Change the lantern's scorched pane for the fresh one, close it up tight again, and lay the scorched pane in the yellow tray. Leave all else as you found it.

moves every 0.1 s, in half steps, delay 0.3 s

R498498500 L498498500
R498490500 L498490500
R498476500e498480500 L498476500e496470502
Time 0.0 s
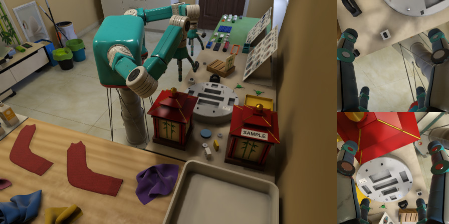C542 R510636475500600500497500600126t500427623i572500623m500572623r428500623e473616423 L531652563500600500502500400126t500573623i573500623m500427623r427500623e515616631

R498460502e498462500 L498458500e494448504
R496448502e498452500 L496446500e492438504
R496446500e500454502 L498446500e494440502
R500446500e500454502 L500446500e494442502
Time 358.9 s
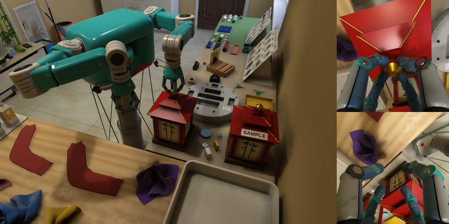C542 R458634408500600500534500594042t500472623i528500623m500527623r473500623e388596399 L503645448500600500483500598021t500517623i517500623m500482624r482500623e518600518

L500498500500412500500t500503499i503500499m500497499r497500499
L500496500500408500500t500506499i506500499m500494499r494500499
L498496502498408498500i506500499m500495499r495500499
L498496502498410498500t500503500i504500500m500497500r497500500
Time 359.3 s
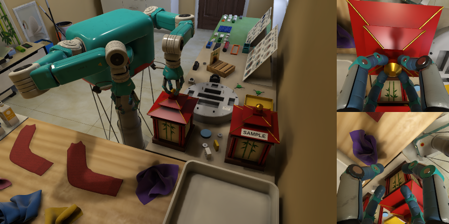C542 R458634408500600500534500594042t500472623i528500623m500527623r473500623e388596399 L503645448500600500447500585027t500520624i520500623m500479624r479500624e518599518

L498496502500410500500
L498496500500414502500
L498496500500446500500
hold
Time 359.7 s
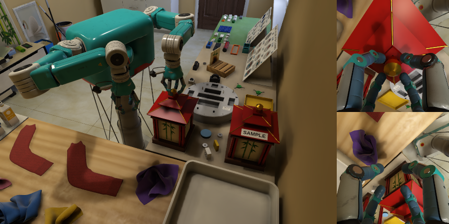C542 R458634408500600500534500594042t500472623i528500623m500527623r473500623e388596399 L503645448501600500405501532037t500525623i525500622m500475623r475500623e518599518

L498496502500498500500
hold
L500496502498504500500t500495500i497500501m500505500r504500500
L500496502500522500500t500488500i489500501m500512500r512500500
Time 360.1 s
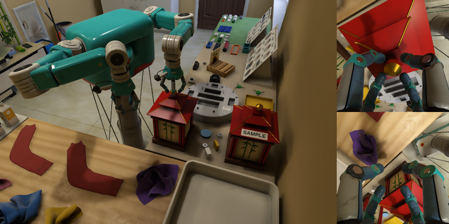C542 R458634408500600500534500594042t500472623i528500623m500527623r473500623e388596399 L503645447500600500400500500037t500525623i525500623m500475624r475500623e517598518

L500496502500542500500t500489500i489500500
L498496502500548500500t500494498i492500497m500509497r508500497
L500498502500544500500t500489492i484500490m500519488r517500490
L500498502500538500500t500481487i474500482m500529479r527500481
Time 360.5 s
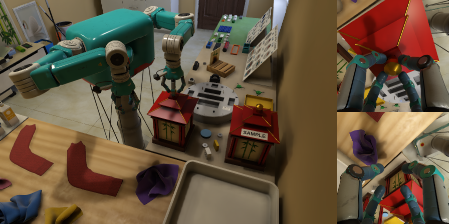C542 R458634408500600500534500594042t500472623i528500623m500527623r473500623e388596399 L503645447500600500401500511025t500519624i520500624m500480624r480500624e518598518

L498496500500532500500t500479486i472500481m500530479r527500481
L496494500500520498500m500528481r526500483
Lt500480488i474500483
L498494502500502500500
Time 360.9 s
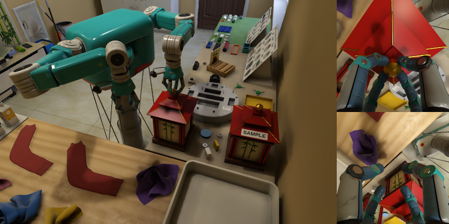C542 R458634408500600500534500594042t500472623i528500623m500527623r473500623e388596399 L503645448500600500409500541022t500518623i518500622m500483622r483500622e518599518

hold
hold
hold
L498492502
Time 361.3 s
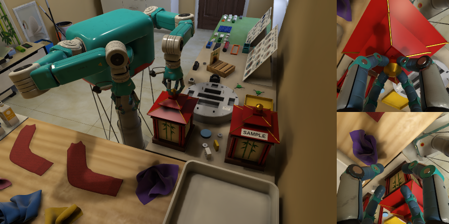C542 R458634408500600500534500594042t500472623i528500623m500527623r473500623e388596399 L503645448500600500411500545021t500517622i518500622m500482622r483500622e518599518

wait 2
L498492502498500500500t500490495i486500493m500516492r514500493
L498492502500498500500t500501500i499500500m500501500r501500500
L498490502t500501500i501500500m500499500r499500500
L498488502t500502500i502500500m500498500r498500500
L498476502t500503499i503500499m500497499r497500499
L500462504498498500500t500507500i507500500m500493500r493500500
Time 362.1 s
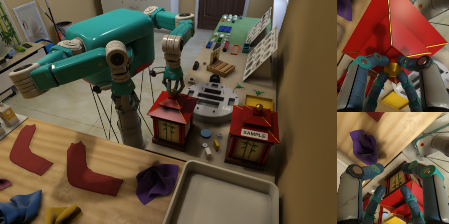C542 R458634408500600500534500594042t500472623i528500623m500527623r473500623e388596399 L503645448500600500410500544023t500518623i519500622m500482623r482500622e518599518

L507442520498484500500t500507500m500492500r493500500
L516432545500470500500t500505501m500494500r494500501
L532462578500462500500t500503501i503500501m500497500
L544502605500460500500
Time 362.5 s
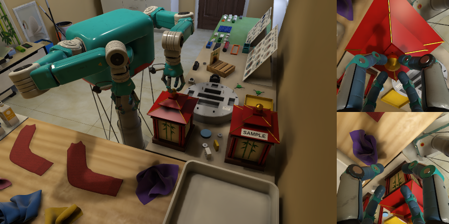C542 R458634408500600500534500594042t500472623i528500623m500527623r473500623e388596399 L503641448500600500410500544031t500522622i522500622m500478623r479500622e518596518

L552524617502462500500e595522601
L552528619502462502500r499500500e583526605
L550528619500462502500e570522610
L550528619500462500500e558518615
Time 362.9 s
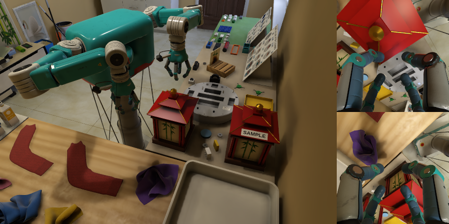C542 R458634408500600500534500594042t500472623i528500623m500527623r473500623e388596399 L510633463501600499402501519042t500528623i527500623m500473623r473500623e531592531

L550528619502462500500e546520617
L550526617502462500500e534516620
L552526617502460500500
L550526617500462502500
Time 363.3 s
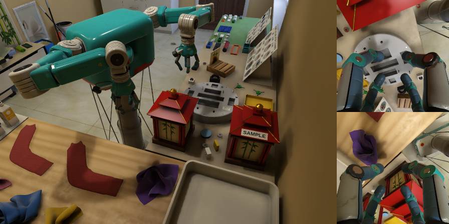C542 R458634408500600500534500594042t500472623i528500623m500527623r473500623e388596399 L521640488501600499400500491042t500528623i528500623m500472623r472500623e548597555

L550526617500462502500
L550526617502462500500
L550526617502462500500
L550526617500462500500
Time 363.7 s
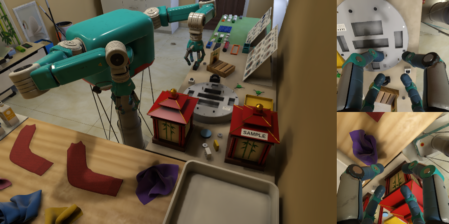C542 R458634408500600500534500594042t500472623i528500623m500527623r473500623e388597399 L533647514500600499407500462042t500528623i528500623m500472623r472500623e553600583

L550526617500462500500
L550526617500462500500
L550526615500464500500
L550526615500464500500
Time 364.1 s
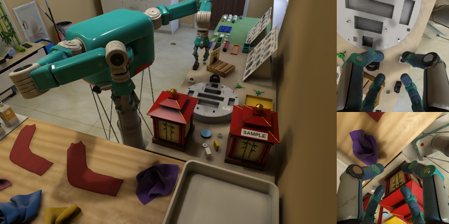C542 R458634408500600500534500594042t500472623i528500623m500527623r473500623e388597399 L544653539500600500422500437042t500528623i528500623m500472623r472500623e548600612

L552526617500462500500
L550524617500462500500
L550524617500462500500
L552526615500462500500
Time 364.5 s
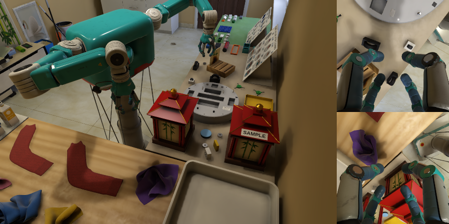C542 R458634408500600500534500594042t500472623i528500623m500527623r473500623e388597399 L556660564500600499443500418042t500528623i528500623m500472623r472500623e534594633

L552526617502462500500
L550526615502462498500
L548524609500464498500
L541520598500468500500
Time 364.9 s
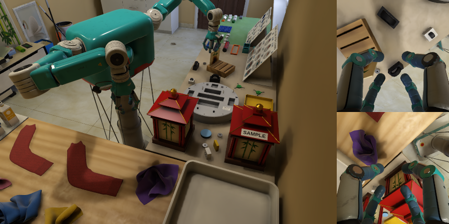C542 R458634408500600500534500594042t500472623i528500623m500527623r473500623e388597399 L567666590500600499469499405042t500528623i528500623m500472623r472500623e522588641

L530514574500476500500
L520508545500486498500
L509502521
L502498506500498500500
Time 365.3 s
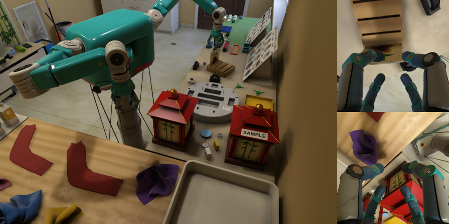C542 R458634408500600500534500594042t500472623i528500623m500527623r473500623e388597399 L578672613500600500496500400042t500528623i528500623m500472623r472500623e519587643

hold
hold
hold
hold
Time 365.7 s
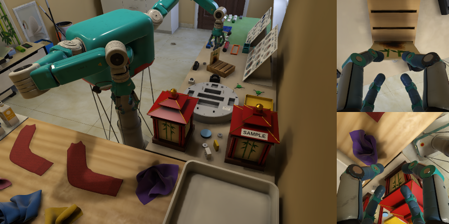C542 R458634408500600500534500594042t500472623i528500623m500527623r473500623e388597399 L581673619500600499502499400042t500528623i528500623m500472623r472500623e520587643

L500500498
hold
hold
hold
L496506502t500497500i497500500m500503500r503500500
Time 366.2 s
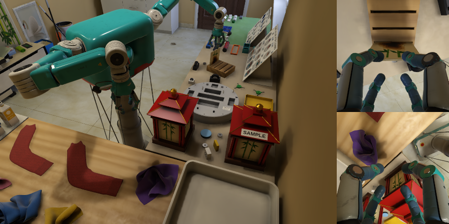C542 R458634408500600500534500594042t500472623i528500623m500527623r473500623e388597399 L581674619500600499502499400042t500528623i528500623m500472623r472500623e520587643

L496518502502500500500t500493498i491500497m500508498r508500498
L496534502t500497500i497500500m500503500r503500500
L496542502t500492497i489500496m500510496r510500496
L498538502t500502501i502500501m500498501r498500501
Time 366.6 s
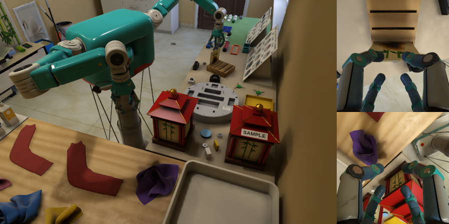C542 R458634408500600500534500594042t500472623i528500623m500527623r473500623e388596399 L580675619500600500502500400040t500527623i526500623m500473623r473500623e520588643

L500526502i503500501
hold
L498500500
hold
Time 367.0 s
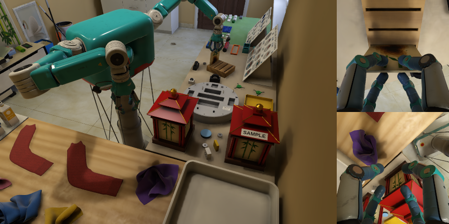C542 R458634408500600500534500594042t500472623i528500623m500527623r473500623e388597399 L580684619500600500502500400029t500522622i520500622m500479622r479500622e523591642

hold
Lt500495500i496500500m500504500r504500500
Lt500494500i495500500m500505500r505500500
Lt500494500
Lt500494500i495500500m500505500r505500500
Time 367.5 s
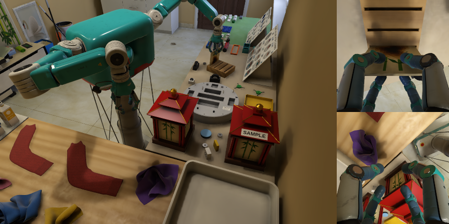C542 R458634408500600500534500594042t500472623i528500623m500527623r473500623e388597399 L580685619500600500502500400036t500525623i524500623m500476623r475500623e523591642

Lt500494500i495500500m500505500r505500500
Lt500494500i495500500m500505500r505500500
Lt500494500i495500500m500505500r505500500
Lt500494500i495500500m500505500r505500500
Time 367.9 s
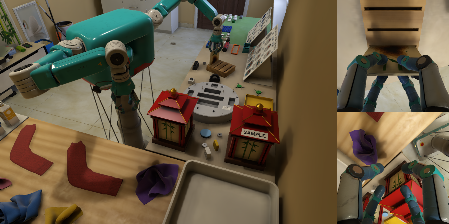C542 R458634408500600500534500594042t500472623i528500623m500527623r473500623e388597399 L580685619500600500502500400025t500518623i520500623m500480623r480500623e523591642

Lt500494500i495500500m500505500r505500500
Lt500494500i495500500m500505500r505500500
L500494502t500499500i494500500m500506500r506500500
L500484502t500500499i494500500m500501500r501500500
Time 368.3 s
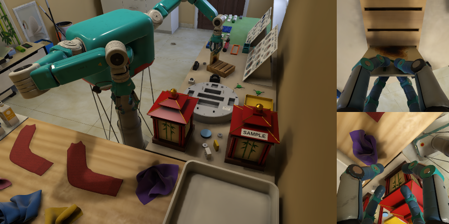C542 R458634408500600500534500594042t500472623i528500623m500527623r473500623e388597399 L580685619500600500502500400012t500511624i514500623m500486623r485500623e523591642

L500468500i494500500m500500499r500500499
L498446498500494500500t500492496i493500496m500509495r509500495
L492430494500482500500t500485492i485500489m500519489r519500489
L478430467500458500500t500480488i477500481m500527482r527500482e473478511
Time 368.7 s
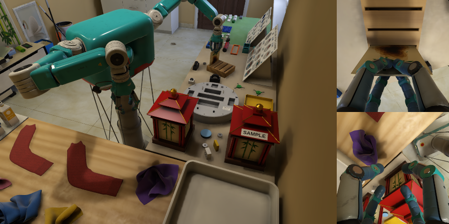C542 R458634408500600500534500594042t500472623i528500623m500527623r473500623e388597399 L580684619500600500502500400008t500509625i509500624m500488625r488500625e523591642

L461440438500436500500t500481488i475500481m500527482r527500482
L448450417500424500500i476500482
L443454411500420502500m500525483
L443454409498420502500
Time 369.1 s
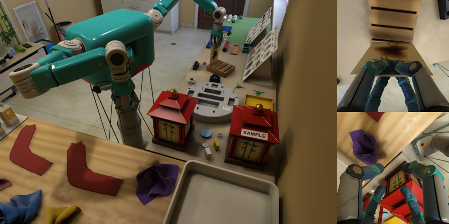C542 R458634408500600500534500594042t500472623i528500623m500527623r473500623e388596399 L578671616500600501518501402003t500507623i507500623m500490623r490500623e518586643

L443456411498420500500
L448460419500428500500
L458466432500440500500
L470476452498458502500
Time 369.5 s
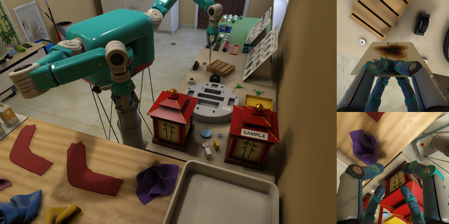C542 R458634408500600500534500594042t500472623i528500623m500527623r473500623e388596399 L566661597500600501569500427002t500507623i507500623m500491623r491500623e516584644

L481484473498474502500
L491490487500488500500
L496496496500496500500
hold
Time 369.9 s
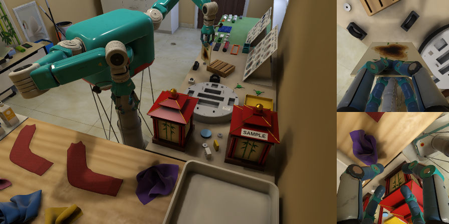C542 R458634408500600500534500594042t500472623i528500623m500527623r473500623e388596399 L557655582500600500593500463002t500507623i507500623m500491623r491500623e519585642

hold
L500496502
hold
B501500497
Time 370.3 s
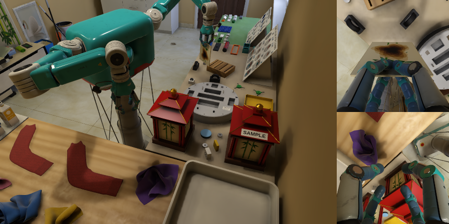C542 R458634408500600500534500594042t500472623i528500623m500527623r473500623e388596399 L556654581500600500595500469002t500507623i507500623m500491623r491500623e520585642

B502500489
B505500475
R496496500 L498496500 B508499461
B510498450
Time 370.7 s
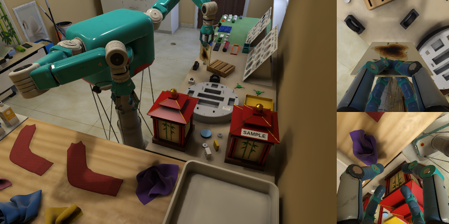C542 R458634408500600500534500594042t500472623i528500623m500527623r473500623e388596398 L556654581500600500595500469002t500507623i507500623m500491623r491500623e520585642

L500498496 B512497441
B514496434
R498498500 B515494432
L500496498 B516492434
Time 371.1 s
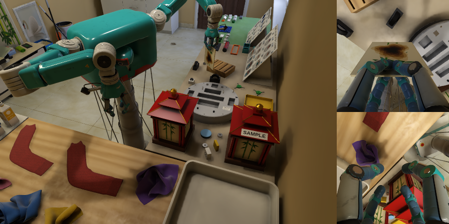C542 R447633404500600500543500590042t500472623i528500623m500527623r473500623e377596401 L563654566500600500591500459002t500507623i507500623m500491623r491500623e533585630

B516490437
B516488444
B516485449
B515484455
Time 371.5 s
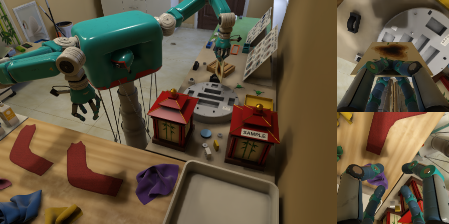C542 R421634399500600500563500577042t500472623i528500623m500527623r473500623e353596413 L572654528500600500579500439002t500507623i507500623m500491623r491500623e559585598

B513482462
R500496502 B511481473
L500496504i476501481r525501482 B509479485
B506478495
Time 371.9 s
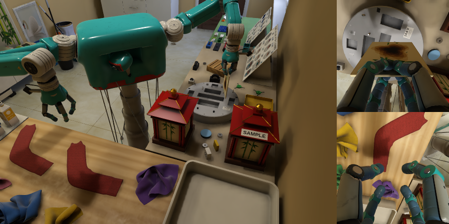C542 R399634398500600500578500562042t500472623i528500623m500527623r473500623e334596427 L573654493500600500564500423002t500507623i507500623m500491623r491500623e575585564

R500496500 B502477506
L500496506
Li476501481r525501482
Li476501481r525501482
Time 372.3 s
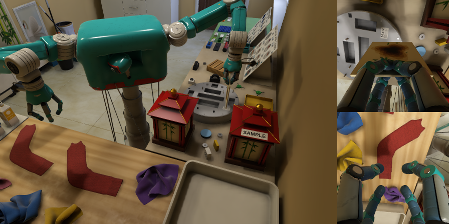C542 R388634399500600500584500554042t500472623i528500623m500527623r473500623e328596434 L572654475500600501556500417002t500507623i507500623m500491623r491500623e580585546

Li476501481r525501482
Lt500482489i476501481r525501482
Li476501481r525501482
Li476501481r525501482
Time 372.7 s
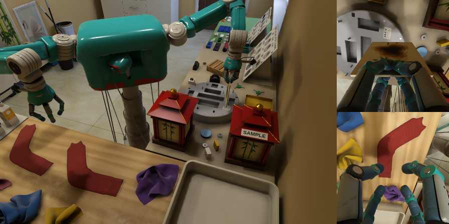C542 R390633398500600500583500555042t500472623i528500623m500527623r473500623e329596431 L572654478500600500558500418002t500507623i507500622m500491623r491500623e580585548

Li476501481r525501482
Li476501481r525501482
L500498502i476501481r525502482 B500500500
L508500506502494500500i476502481r525502482
